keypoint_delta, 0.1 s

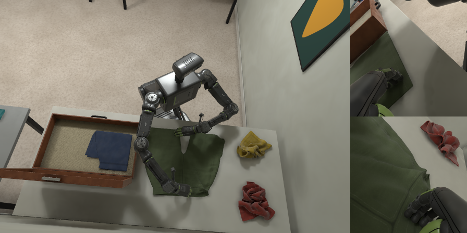R 200 1499 188, -1 100 -1, 100 0 -7, 45, tips 15 17 124, 21 77 125, 4 77 125, -13 77 122, -27 79 109. L 229 1511 599, -1 100 0, 100 1 -8, 96, tips 15 29 113, 21 -121 114, 4 -123 115, -13 -122 112, -29 -118 91. Base. Camera 1516, 9 90 44, 99 -10 0

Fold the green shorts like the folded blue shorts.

R501504499505500501490501502t500504500i500496500m500496500r500495500l500496500 L500502500500500500500500500t500495503i500506504m500505503r500506504l500502502 B500500500
